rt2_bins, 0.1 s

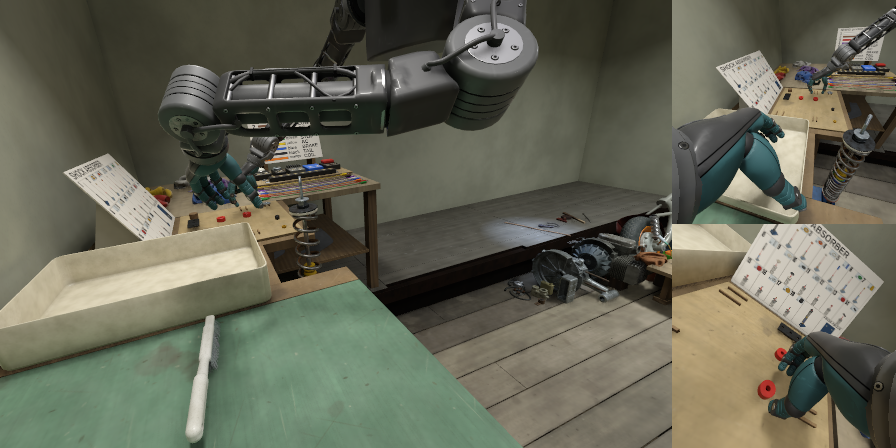R 426 -419 884, 0 0 -100, 100 0 0, 47, tips 15 16 125, 24 77 125, 6 78 125, -10 40 66. L 480 128 1032, -43 -25 -87, -51 86 0, 91, tips 15 6 124, 21 -99 125, 4 -100 125, -13 -99 121. Base. Camera 517 737 1182, -33 -88 -35, -93 37 -7

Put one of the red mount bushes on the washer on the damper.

0 129 130 120 128 128 128 131 128 128 128 128 128 128 128 128 128 128 128 128 128 128 128 128 128 128 14 128 128 128 128 128 128 128 128 128 128 128 128 128 128 128
